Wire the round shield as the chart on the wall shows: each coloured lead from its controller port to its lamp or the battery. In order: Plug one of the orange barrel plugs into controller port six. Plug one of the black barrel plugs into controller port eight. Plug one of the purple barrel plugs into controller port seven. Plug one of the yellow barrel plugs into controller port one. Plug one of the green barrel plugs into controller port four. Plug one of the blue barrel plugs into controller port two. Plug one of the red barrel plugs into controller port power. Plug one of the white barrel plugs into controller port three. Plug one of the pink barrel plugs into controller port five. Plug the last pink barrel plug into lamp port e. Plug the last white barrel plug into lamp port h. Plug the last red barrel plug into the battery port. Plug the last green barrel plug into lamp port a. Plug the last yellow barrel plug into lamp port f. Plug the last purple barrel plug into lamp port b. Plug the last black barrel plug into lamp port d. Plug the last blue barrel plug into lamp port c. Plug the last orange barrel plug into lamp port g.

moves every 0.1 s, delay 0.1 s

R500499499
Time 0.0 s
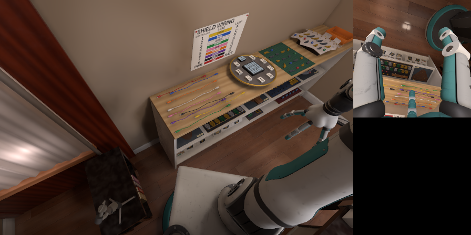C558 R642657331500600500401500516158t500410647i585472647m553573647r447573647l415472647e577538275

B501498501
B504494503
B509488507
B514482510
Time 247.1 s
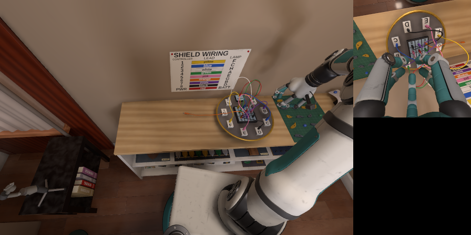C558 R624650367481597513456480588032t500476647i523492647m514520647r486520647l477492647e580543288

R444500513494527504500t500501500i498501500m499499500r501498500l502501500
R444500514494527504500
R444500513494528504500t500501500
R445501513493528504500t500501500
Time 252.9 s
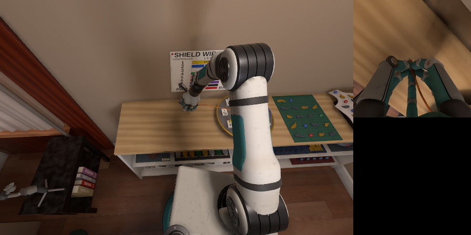C558 R518702393480598503596520483007t500487644i511496643m507509643r493509643l489496643e542566322

Rt500506497i489504494m493492494r507491494l510504494
R506492499500501499500t500507496i488504493m493491493r507491493l511504493
R520476501498502495500t500508495i488505492m492490493r508490492l513504492
R532462502497504492500i487505491m492489492r509489491l514505491
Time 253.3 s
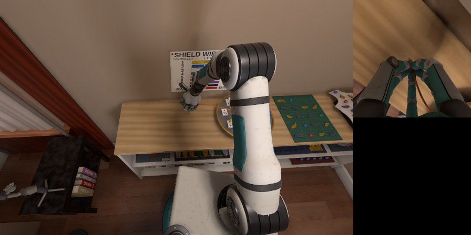C558 R520700392481598503597519482006t500488644i511496643m506508643r493508643l489496643e542565322

R537457501496505491500t500509494i486505489m491488490r509488490l514505490
R538458500496505490500i484505489l515505490
R538459501496505489500t500510493i484506488m490487488r510487488l516505488
R541465500497505489500t500511493i483506488m489486488r511486488l517506488
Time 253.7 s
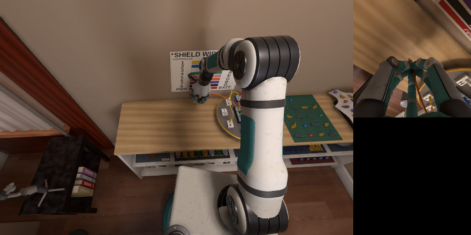C558 R536683393495600499597505475006t500488643i510496643m506508643r493508643l490496643e546557315

R547476497497505489500i482506487r511485487l518506487
R552488493496504489500t500512492i481507486m488485487r512485487l519507486
R554497492496504488500t500513492i480507485m488484486r512484486l520507485
R552505492495504485500t500514491i479507484m487484485r513484485l521507484
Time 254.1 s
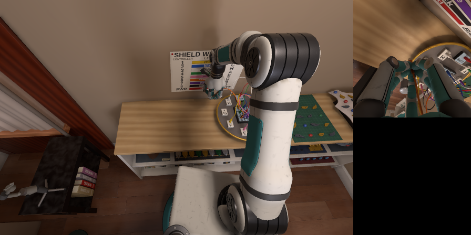C558 R557674392510599494594488468005t500488643i510496643m506508643r493508643l490496643e551554312

R546517491492503478500t500515490i478507483m486482483r514482483l522508483
R535528493490501476500t500516490m486481483r515481482
R521535496492500482500t500516489i476508481m485480481r515480481l524508481
R511532497496500490500t500517488r516479480
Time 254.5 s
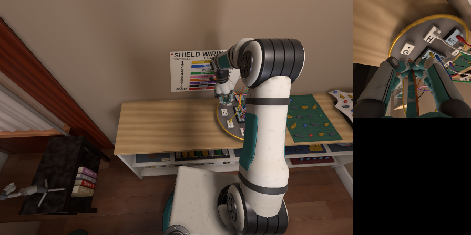C558 R575683389537591482585459468005t500489643i510496643m506508642r494507643l490496643e552560319

R504518497499500495500i475509479m484479479r516479479l525509479
R501505498
hold
hold
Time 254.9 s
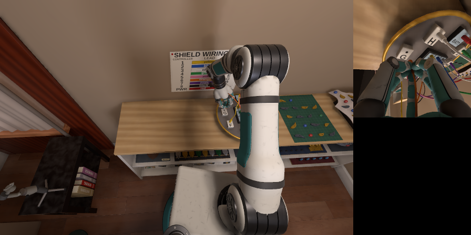C558 R576690388543588480582452469004t500489643i510496643m506508642r494507643l490496643e551567324

hold
R500504500501499504500
R499509500502500506500
R500510499502500505500
R501508499
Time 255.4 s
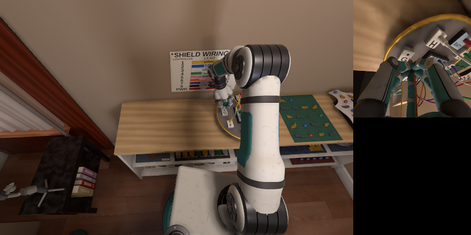C558 R576692389539590481585456469004t500489643i510496643m506508642r494507643l490496643e552567324

R501507499
R501507499
R501507499
R501509499
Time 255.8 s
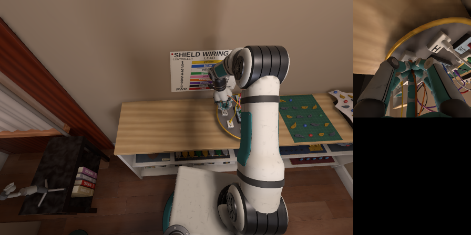C558 R576695389538591482585458469004t500489643i510496643m506508642r494507642l490496643e553568326

R501509499
R501508498
hold
hold
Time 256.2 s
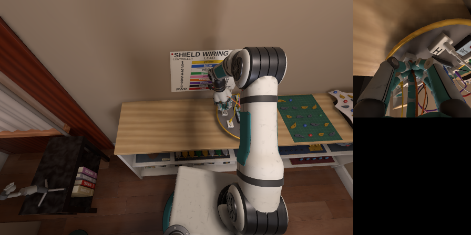C558 R576697389538591482585458469004t500489643i510497643m506508642r494508642l490497642e553570327

hold
R501502499t500516490i477508482m486480482r515480482l523508482
R501500499t500506496i488504492m493490492r507491492l512504492
Rt500494502i504499502m503504502r497504502l496499502
R501500499t500490504i510497504m506509504r494509504l490497504
Rt500490504i511497504m507510504r493510504l489497504
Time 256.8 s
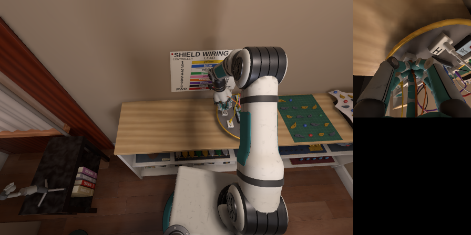C558 R576697389538591482585458469007t500488643i511496643m506509643r493509643l489496643e553570326

Rm506508504r494510504l490497504
Rt500498500i503499501m502503501r498504501l496499501
R500498498i501499500m501501500
R497497500t500499500i501499500m501501500r500500499l500500499
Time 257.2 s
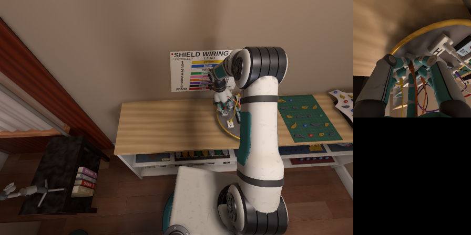C558 R576697389538591482585458469028t500478647i521493647m513518647r487519647l478493647e553569326

R492497502501502500500m501501500
R484497503503508500500t500497500i503499500m502502500r498502500l498499500
R477498504506514499500t500498500i501500500m501501500r499501501
R474498505508517499500t500497500i503500500m501502500r498502501l497499501
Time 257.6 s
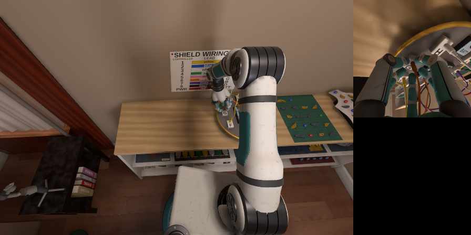C558 R572696390537591482584459463030t500477647i522493647m514519647r487519646l478493646e551570326

R477499503508517499500i502500500r499501500l498499500
R487499501505510500500t500499500
hold
hold
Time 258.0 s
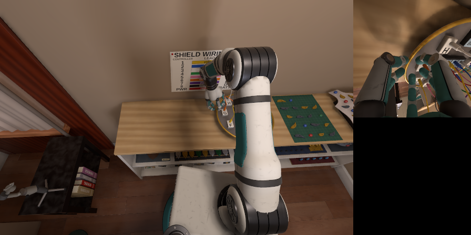C558 R563696392534592483573462443034t500474647i524492647m515520647r485520647l476492647e547570326

hold
R486480497500498502500
R475460495500495503500
R481446493499489506500
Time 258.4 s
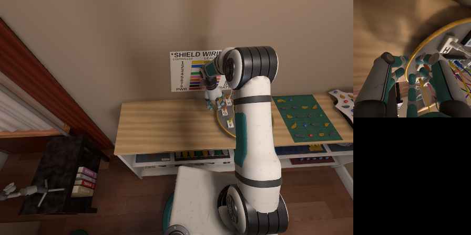C558 R560693391533593483574464443035t500474647i524492647m515520647r485520646l476492647e546568324

R495442492498486509500
R502439492498484510500
R504440491498483509500m501501500r500501500
R509443488498480509500
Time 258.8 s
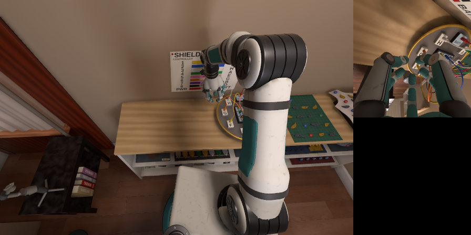C558 R555669389526596488587472459035t500474647i524492647m515520647r485520646l476492647e547553311

R517449485498476509500t500499500i501499500r499501500l499500500
R533467479497471508500t500498500i502499500m501502500r498502500l498499500
R547487474496467507500i501499500m500501500r499501500l499500500
R554497472495466506500t500497500i503499500m502503500r498503500l497499500
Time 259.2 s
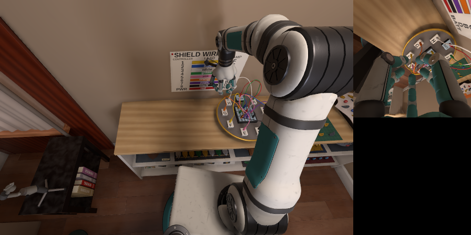C558 R563649383517598493598483494037t500474647i525492647m516522647r484521646l475492647e553542296

R555499472496465505500t500499500i501500500m501501500r499501500l499500500
R554499471496465504500t500496500i504499500m503503500r498503500l496499500
R554499471497465504500t500499500i501500500m501501500r499501500l498500500
R554499471498464504500t500496500i504499500m502503500r498503500l496498500
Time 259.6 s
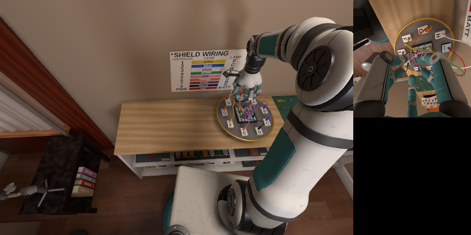C558 R585648371511599494589492545042t500471647i527491647m517524647r483523646l473491647e560538286

R554500471498464504500t500499500i501500500m500501500r499501500l499499500
R553499472498465503500t500496500i504498500m502503500r498503500l496498500
R552500472498466503500t500499500i501499500m501501500r500501500l499500500
R551500472499467503500t500496500i504499500m503503500r498503500l496499500
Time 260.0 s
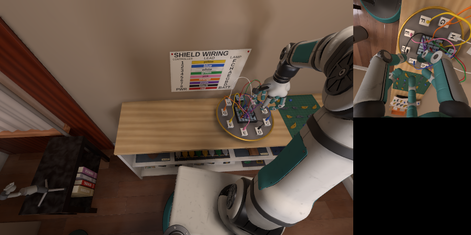C558 R608648359507600497554499584048t500468647i530490647m518526647r481526646l470490647e565537281

R551499473499466503500t500500499i501500500m501500500r499501500l499500500
R552499472499465503500t500497500i504499500m502503500r497503500l496499500
R553500471500465502500t500499500i501500500m500501500r499501500l499500500
R553499472501465502500t500496500i504499500m502503500r498503500l496499500
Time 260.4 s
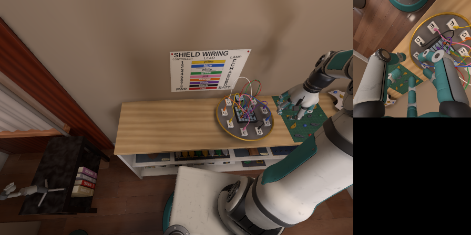C558 R631648348503600498507502600053t500466646i533489647m520528647r480528647l467489647e573538279

R551499472501466502500t500494500i505498500m503505500r497504500l495498500
R535499481500476501500t500495500r497504500
R513500492
hold
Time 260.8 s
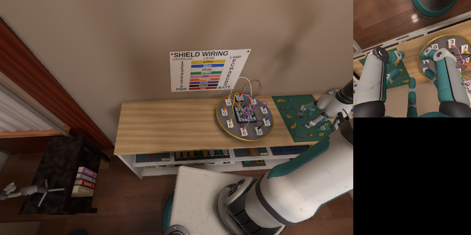C558 R651649337499600500462499592063t500460647i537488647m523532647r477532647l462488647e581540278

R498499499
hold
hold
hold
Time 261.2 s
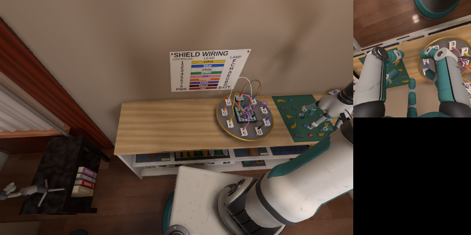C558 R651649337500600500461500592066t500459647i539487647m524533647r476533647l461487647e581540278

R498500500
hold
hold
hold
hold
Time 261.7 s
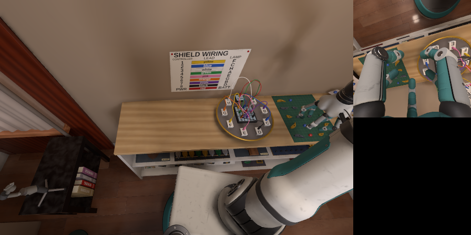C558 R651649337500600500461500592066t500459647i539487647m524533647r476533647l461487647e581540278

hold
hold
hold
hold
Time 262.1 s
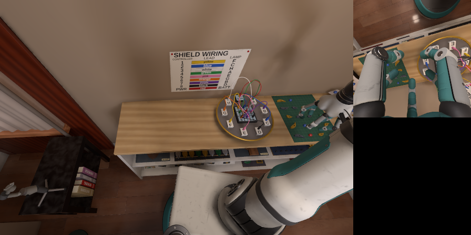C558 R651649337500600500461500592066t500459647i539487647m524533647r476533647l461487647e581540278

hold
hold
hold
hold
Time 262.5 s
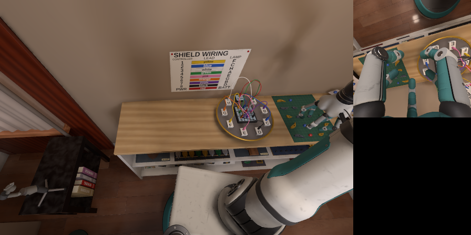C558 R651649337500600500461500592066t500459647i539487647m524533647r476533647l461487647e581540278

done
